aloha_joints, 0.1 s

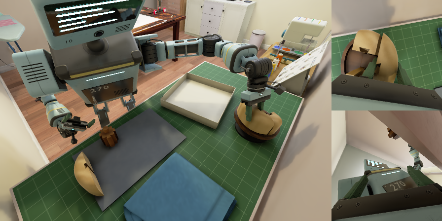R joints -22 22 -5 122 -16 77 -32, 187 -183 834, 44 57 69, 4 75 -66, 110. L joints 140 70 -102 81 -88 72 7, 604 528 926, 40 -2 -92, -6 -100 0, 49. Torso joints 318. Base. Camera 841 -10 1416, -64 30 -71, 43 90 -1
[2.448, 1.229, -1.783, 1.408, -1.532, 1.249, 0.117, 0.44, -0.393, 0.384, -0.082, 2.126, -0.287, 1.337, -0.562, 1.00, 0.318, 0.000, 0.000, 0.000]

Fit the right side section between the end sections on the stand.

[2.444, 1.230, -1.781, 1.397, -1.529, 1.247, 0.103, 0.35, -0.393, 0.383, -0.082, 2.125, -0.286, 1.338, -0.562, 1.00, 0.318, 0.000, 0.000, 0.000]
